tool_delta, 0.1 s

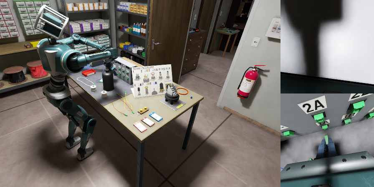R -248 807 1610, 37 87 33, 66 1 -75, 8. L -362 784 1784, 10 99 9, 67 0 -75, 8. Base. Camera 884, 2 55 84, 100 -3 0

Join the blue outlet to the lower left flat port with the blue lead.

R501500502500500500492 L514500502499504500492 B500500500
